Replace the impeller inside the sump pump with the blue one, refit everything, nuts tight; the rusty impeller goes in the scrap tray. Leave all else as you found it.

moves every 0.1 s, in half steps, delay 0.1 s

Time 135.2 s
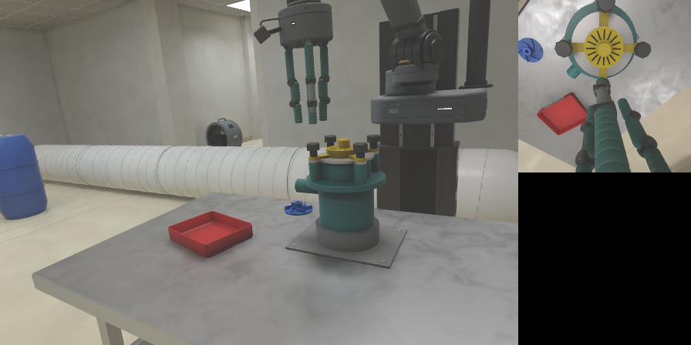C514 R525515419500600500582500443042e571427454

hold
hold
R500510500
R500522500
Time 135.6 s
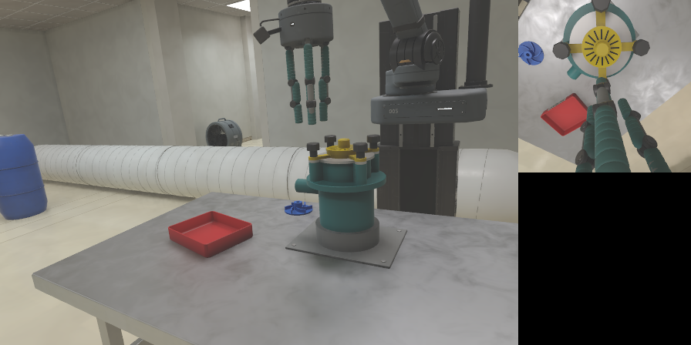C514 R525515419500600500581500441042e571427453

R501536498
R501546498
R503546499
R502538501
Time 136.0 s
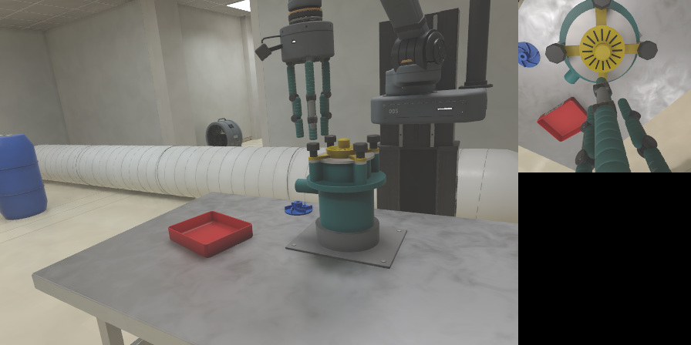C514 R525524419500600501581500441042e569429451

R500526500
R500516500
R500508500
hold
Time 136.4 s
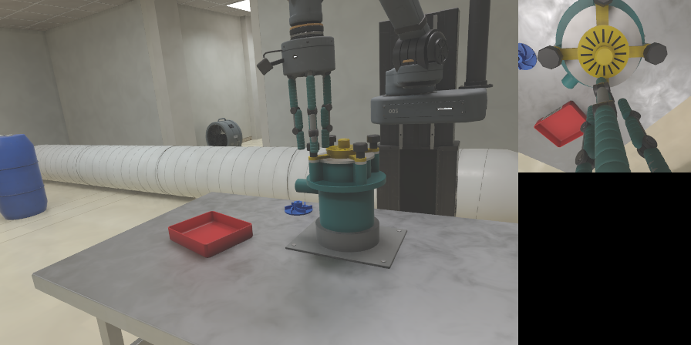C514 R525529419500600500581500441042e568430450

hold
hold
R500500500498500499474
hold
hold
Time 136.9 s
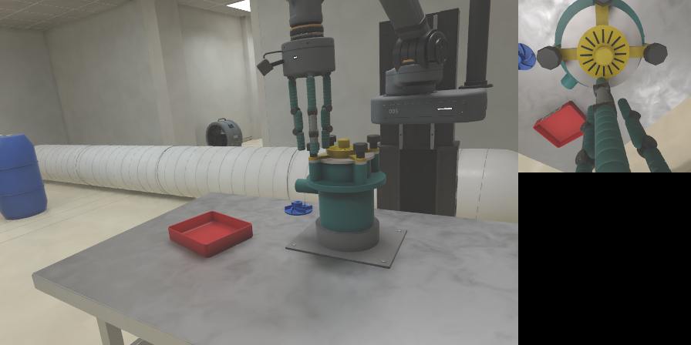C514 R525529419500600500581500441040e568430450

hold
hold
hold
hold
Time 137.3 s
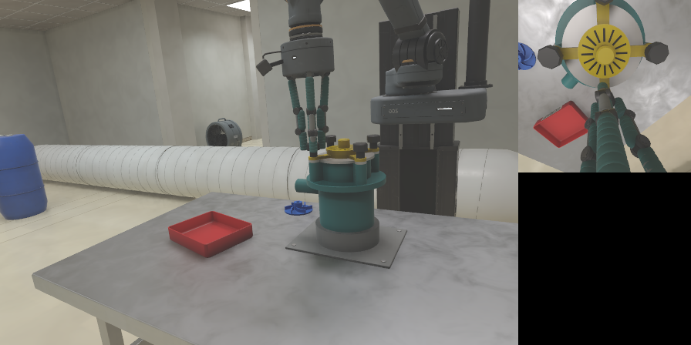C514 R525529419500600500581500441026e568430450

hold
hold
hold
R501498498500474500500
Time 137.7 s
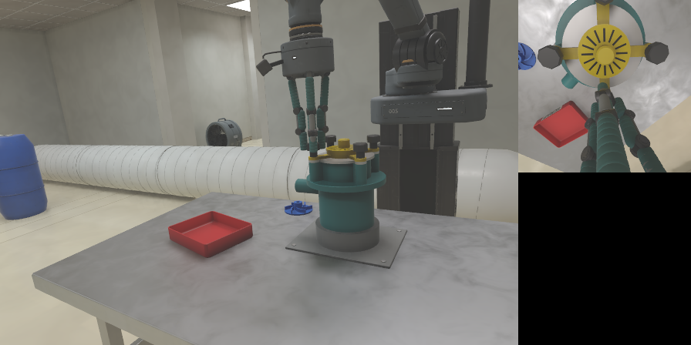C514 R525529419500600500581500441025e568430450

R501498498500426500500
R501498498500392500500
R501498498500382500500
R501498498500380500500
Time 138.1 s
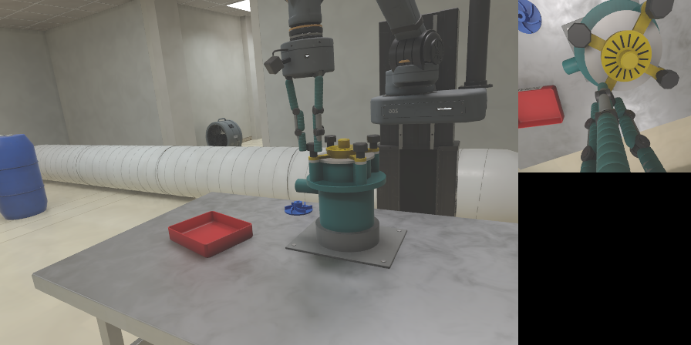C514 R525529419500600500600500507025e567429451

R503498499498382499500
R503498499498382499500
R503498499498382499500
R503498499498380499500
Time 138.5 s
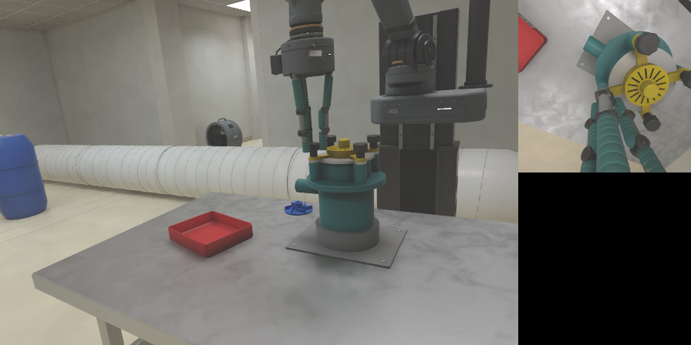C514 R525529419500600500566500576025e566428452

R503498499498382499500
R503498499499382497500
R500498500499382497500
R500500500499382497500
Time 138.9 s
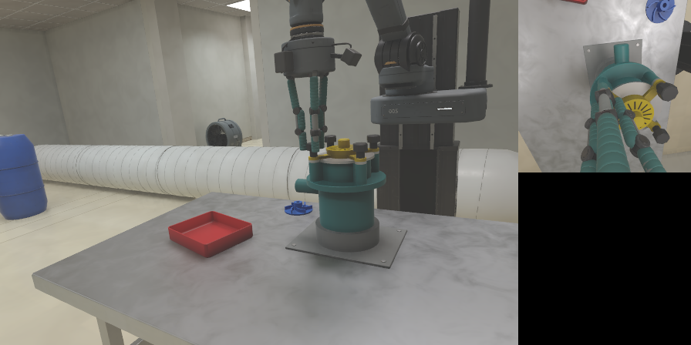C514 R525529419499600500481500598025e564427454

R500500500499382497500
R500500500499382497500
R500500500499380497500
R500500500499382497500
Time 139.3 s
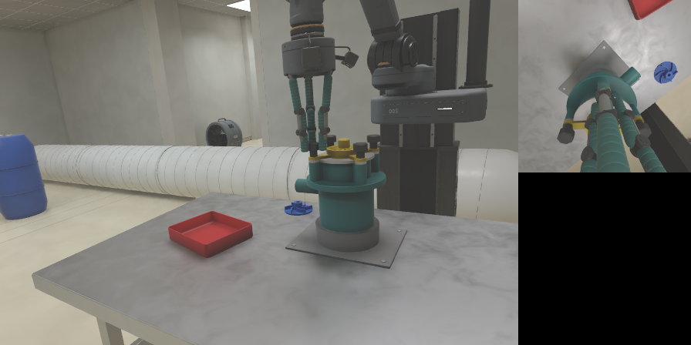C514 R525529419499600500412499547025e562427455

R500500500499382497500
R500500500501382498500
R498500499501382498500
R498500499501382498500
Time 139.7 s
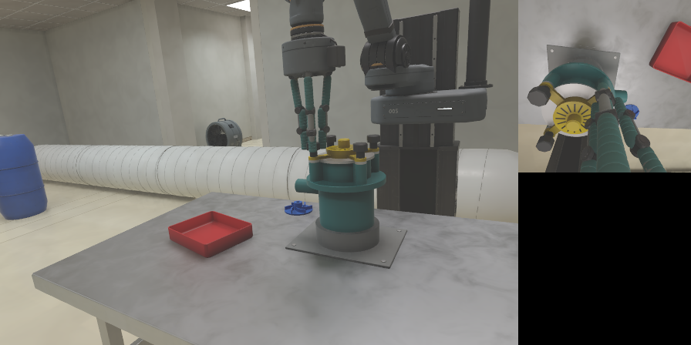C514 R525529419499600500408499460025e560427458

R498500499501382498500
R498500499501386498500
R499500497501396498500
R499500497500424500500
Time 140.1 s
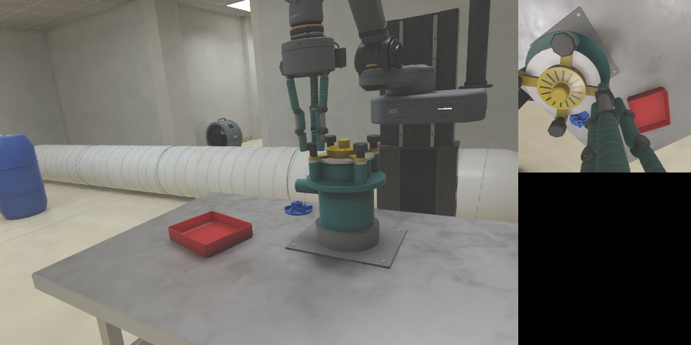C514 R525529419500600500471500404025e558427459

R499500497500464500500
hold
hold
R499500497500506500510
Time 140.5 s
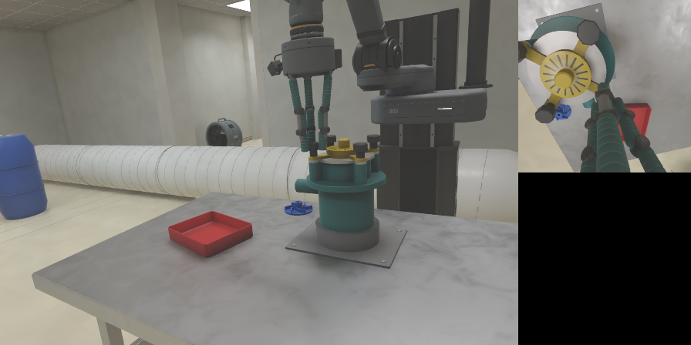C514 R525529419500600500496500400025e557427460

R499500497500520500508
R500500500500560500500
R501500503500600500500
R500500500500616500500
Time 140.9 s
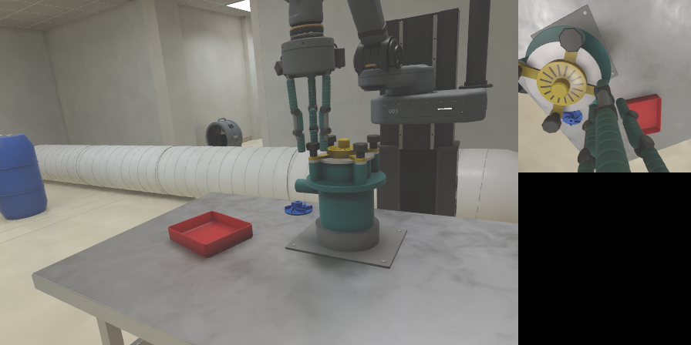C514 R525529419500600500465500406035e558427460

R500500500500618500500
R500500500500618500500
R500500500500618500500
R500500500502618501500
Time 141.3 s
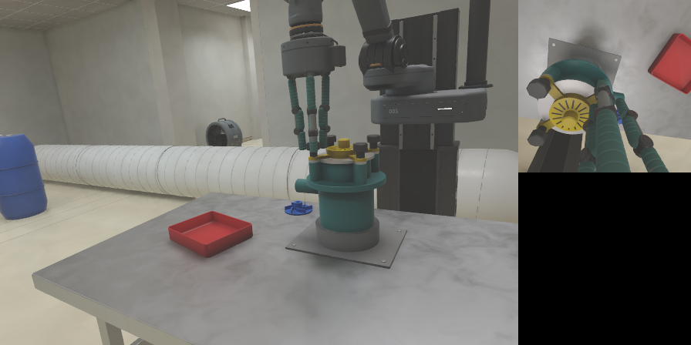C514 R525529419500600499405500469033e559427458

R500500500503620499500
R500500500500618500500
R500500500500618500500
R502500501500618500500
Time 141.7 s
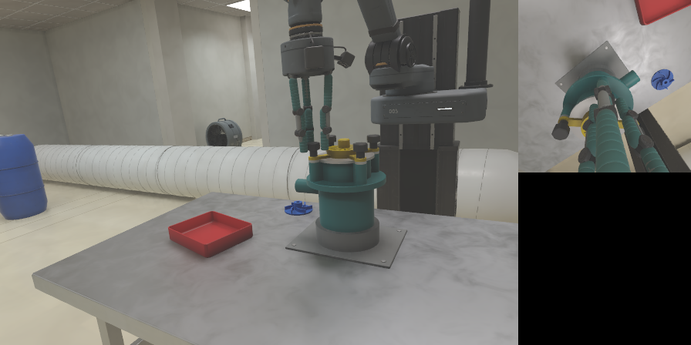C514 R525529419500600500417500555033e561427456

R500500500502618501500
R500500500502618501500
R501500498502618501500
R500500500502620501500
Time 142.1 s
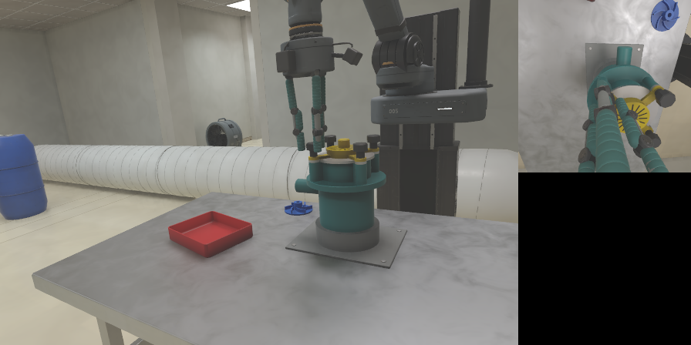C514 R525529419500600500491500600033e563427454

R500500500502618501500
R500500500499618502500
R500500500499618502500
R500500500502618501500
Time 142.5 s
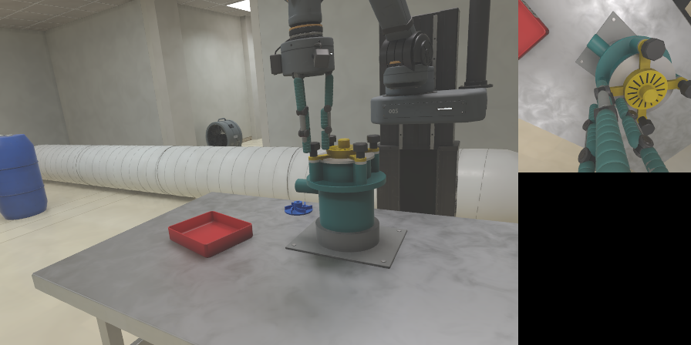C514 R525529419500600499572500569033e565428453

R500500500502618501500
R500500500502618501500
R500500500500618500500
R500500500500612500500
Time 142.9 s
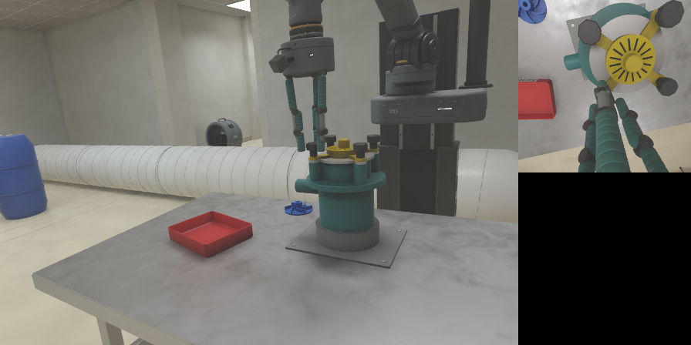C514 R525529419500600500599500487033e567429451

R500500500502596501500
R500500500502558501500
R501500498500520500500
R500500500
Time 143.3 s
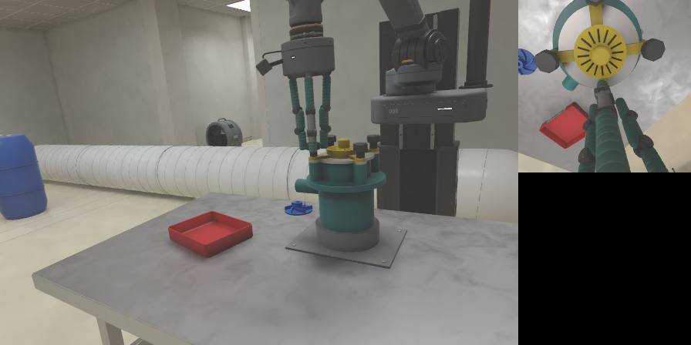C514 R525529419500600500576500435033e568430450

hold
R500500500500498500483
R501500498500492500500
R500500500500480500500
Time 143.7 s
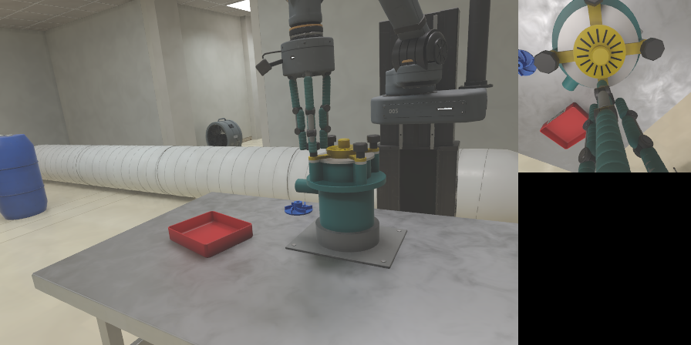C514 R525529419500600500576500435030e568430451

R503500499500442500500
R503500499500402500500
R503500499500384500500
R503500499498382499500
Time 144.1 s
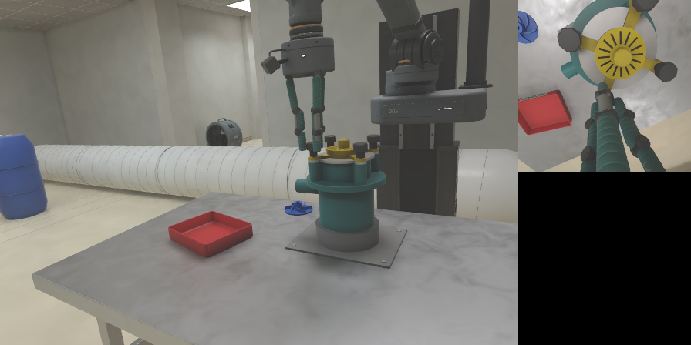C514 R525529419500600500598500483026e567430451

R503500499499382497500
R502500501501380498500
R502500501498380499500
R502500501498382499500
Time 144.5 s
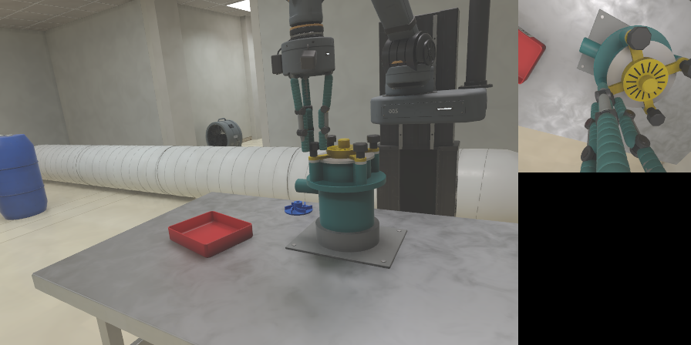C514 R525529419499600500575500566025e566428452

R502500501501382498500
R500500500501382498500
R500500500499382497500
R500500500499382497500
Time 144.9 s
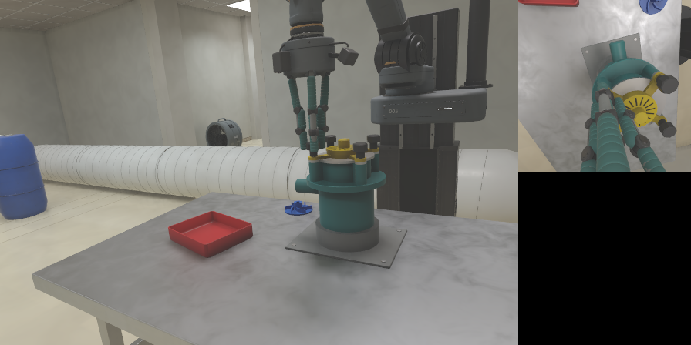C514 R525529419499600500495500600025e564427454

R500500500501382498500
R500500500500382500500
R500500500498382499500
R500500500501382498500
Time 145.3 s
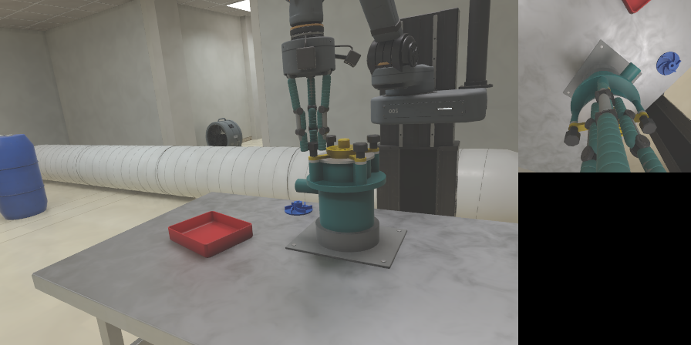C514 R525529419499600500413500549025e561427456

R500500500501382498500
R498500499499382497500
R498500499499382497500
R498500499498380499500
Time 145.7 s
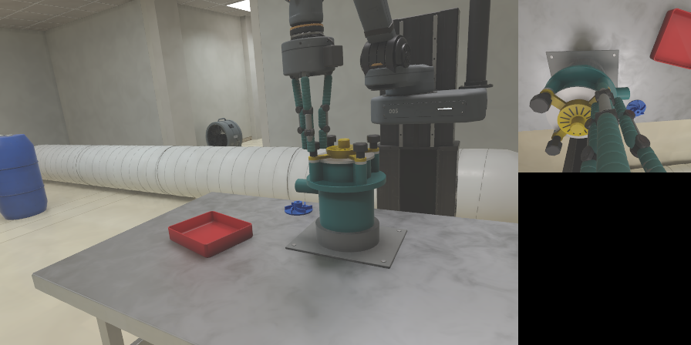C514 R525529419500600500404500473025e560427458

R499500497498380499500
R499498497500386500500
R499498497498398499500
R501498498498418499500
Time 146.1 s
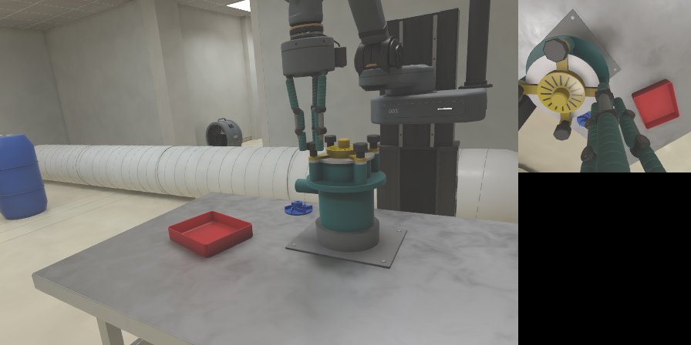C514 R525529419500600500459500409025e558427459

R501498498500452500500
hold
hold
R501500498500508500510
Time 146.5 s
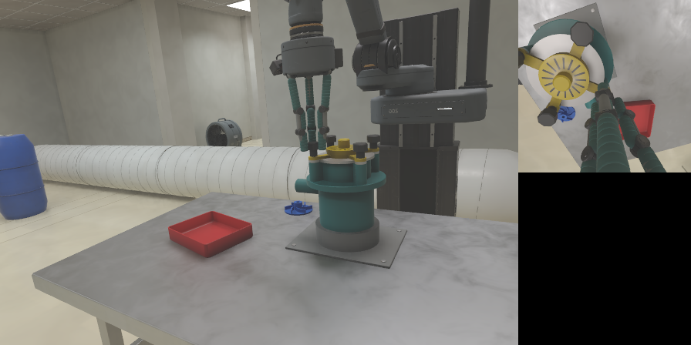C514 R525529419500600500488500401025e557427460

R501500498500522500508
R500500500500560500500
R500500500500598500500
R499500502500616500500
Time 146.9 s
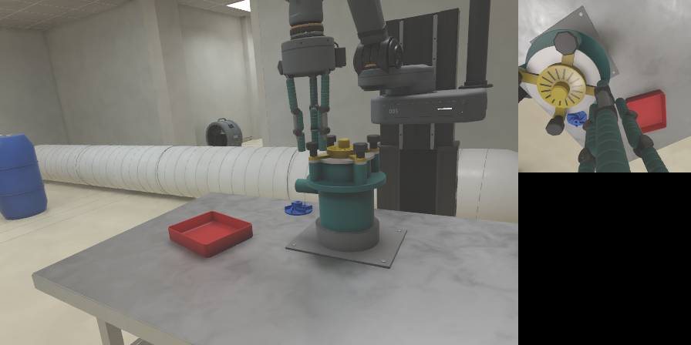C514 R525529419500600500457500410033e558427460

R500500500500618500500
R500500500500618500500
R500500500502618501500
R500500500502618501500
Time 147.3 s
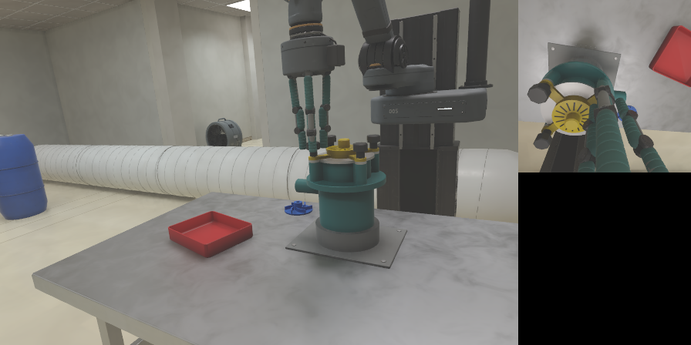C514 R525529419500600500403500477033e559427458

R500500500500618500500
R502500501500618500500
R500500500500618500500
R500500500502616501500
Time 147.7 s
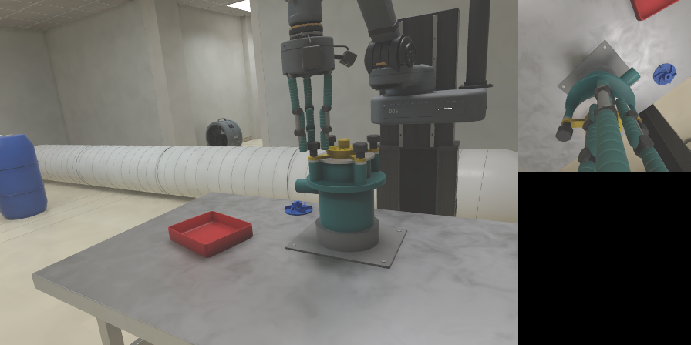C514 R525529419500600500421500562033e561427456

R500500500502618501500
R500500500500618500500
R500500500500620500500
R500500500502618501500
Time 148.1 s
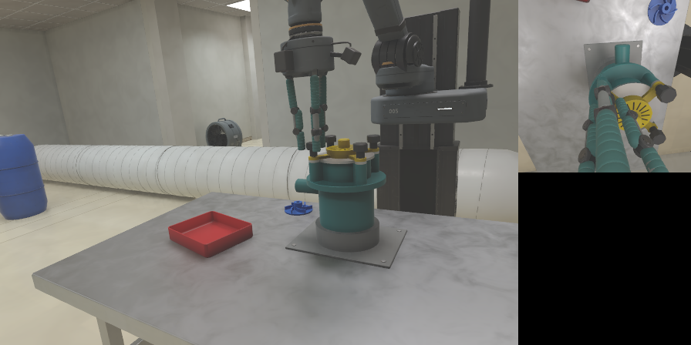C514 R525529419500600500499500600033e563427455

R501500498502618501500
R501500498502618501500
R500500500502620501500
R499500502502618501500
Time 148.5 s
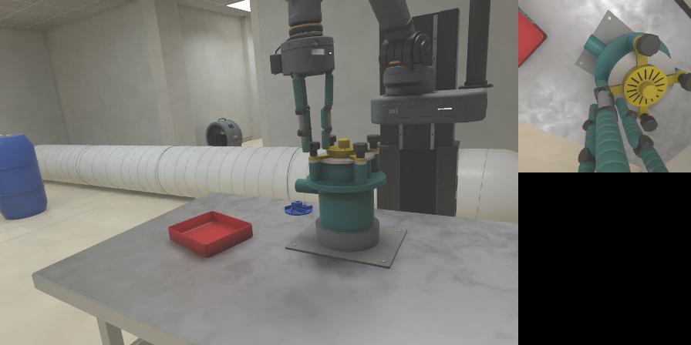C514 R525529419501600500578500563033e565428453

R500500500502618501500
R500500500501618503500
R500500500501614503500
R502500501500600500500
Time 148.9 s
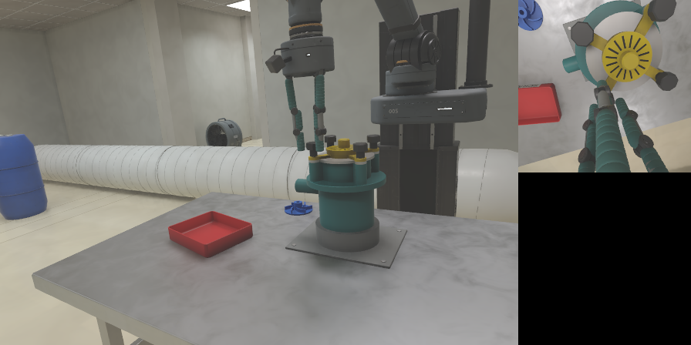C514 R525529419500600500598500478033e567429451

R500500500500582500500
R498500499500548500500
hold
hold
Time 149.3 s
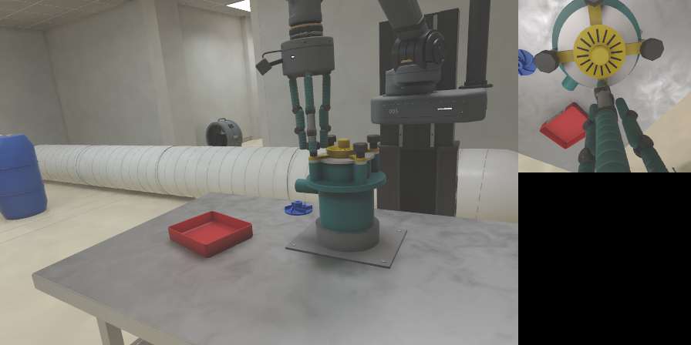C514 R525529419500600499575500434033e568430451

R502500501502492501483
R502500501500480500500
R500500500500442500500
R500500500500402500500
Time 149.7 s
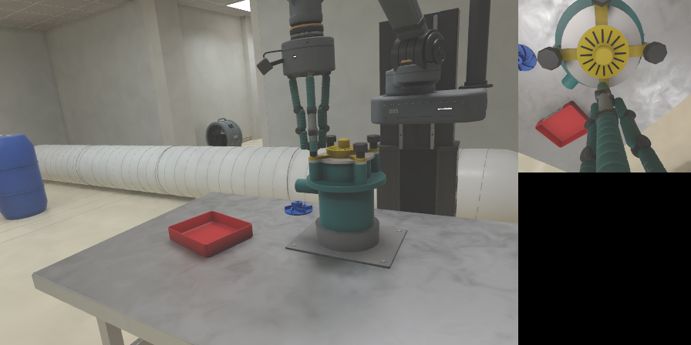C514 R525529419500600500583500444027e568430451

R500500500500384500500
R500498500498382499500
R500498500498382499500
R500498500498380499500
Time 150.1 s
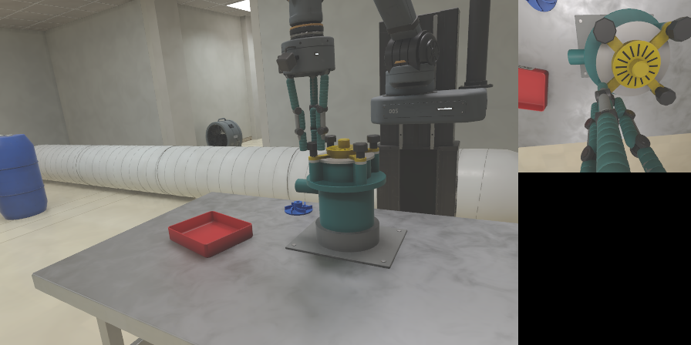C514 R525529419500600500596500526025e566429452

R500498500498380499500
R500498500498382499500
R501498498499382497500
R501498498499380497500
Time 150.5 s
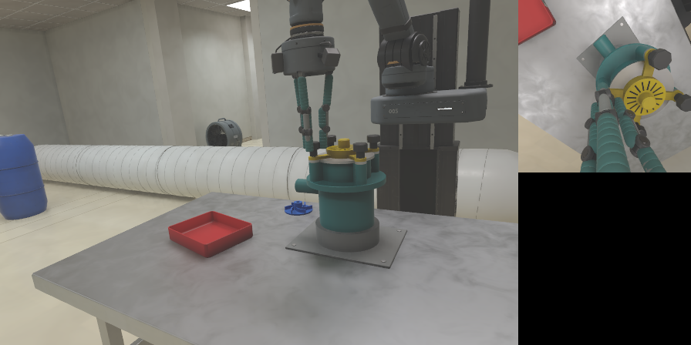C514 R525529419499600500539500592025e565428453

R501498498499382497500
R501498498499382497500
R501498498499380497500
R501498498499380497500
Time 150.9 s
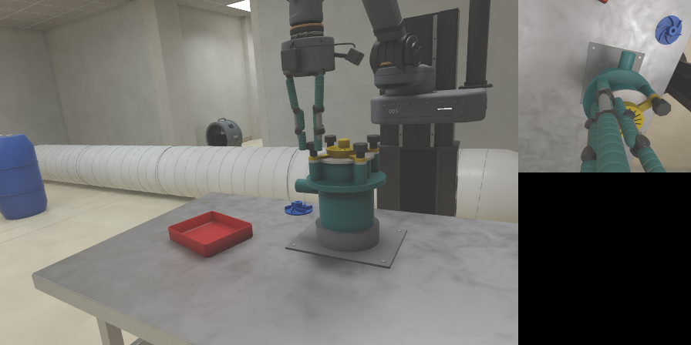C514 R525529419499600500452500588025e563427455

R501498498499382497500
R501498498501382498500
R500498500501382498500
R500498500501382498500
